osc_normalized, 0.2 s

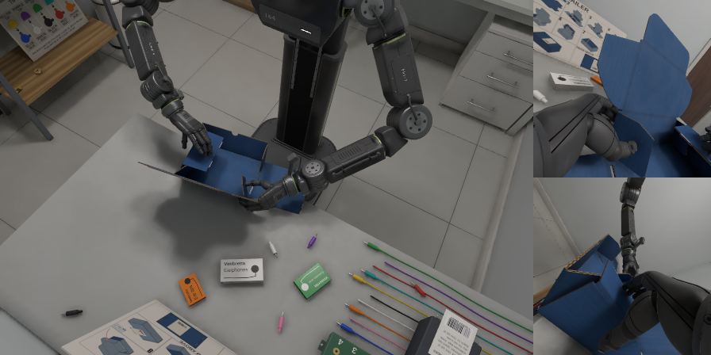R 497 -85 872, 37 30 -88, -11 95 27, 79, tips 12 -6 104, 17 87 105, 3 84 105, -11 85 102, -23 85 87. L 534 106 853, 12 -93 -35, -99 -13 0, 37, tips 13 -17 104, 17 -69 105, 4 -65 105, -10 -62 102, -23 -64 92. Base. Camera 921 376 1740, -44 -23 -86, -51 86 3

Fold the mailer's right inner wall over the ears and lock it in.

[0.000, 0.000, 0.000, 0.000, 0.000, 0.000, -0.58, 0.000, 0.000, 0.000, 0.000, 0.000, 0.000, 0.000, 0.000, 0.000, 0.000, 0.000, 0.000, 0.000, 0.000, 0.000, -0.001, 0.105, 0.016, 0.081, 0.010, 0.001, -0.08, 0.001, -0.012, -0.001, 0.003, -0.018, 0.000, 0.001, -0.019, -0.001, 0.000, -0.017, 0.000, 0.000, -0.015, -0.003, 0.000, 0.000, 0.000]
